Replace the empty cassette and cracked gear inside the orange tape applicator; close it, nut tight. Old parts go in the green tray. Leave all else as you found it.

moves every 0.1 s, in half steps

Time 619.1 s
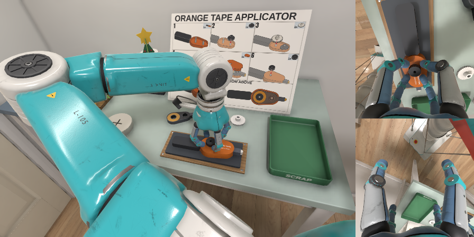C544 R583578275500600500419500558126t500427623i572500623m500572623r428500623e650526248 L512603334500600500479500598033t500524623i523500623m500477623r477500623e444537312

L500496498500614500500
L500496498500610500500
L500498498500610500500
L500498500500612500500
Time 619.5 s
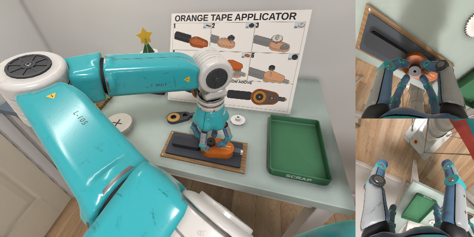C544 R583578275500600500419500558126t500427623i572500623m500572623r428500623e650526248 L512603334500600500558500581034t500524623i524500623m500476623r476500623e444538312

L500498500500612500500
L498498498500612500500
L498498498500612500500
L500496498500612500500
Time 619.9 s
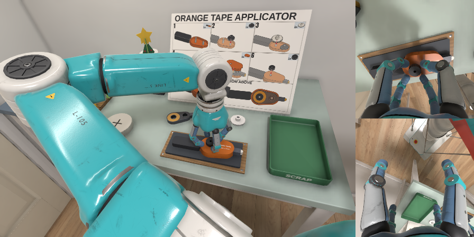C544 R583578275500600500419500558126t500427623i572500623m500572623r428500623e650526248 L512603334500600500599500511034t500524623i524500623m500476623r476500623e443538312

L500496500500612500500
L500498500500612500500
L500498500500612500500
L500498498500612500500
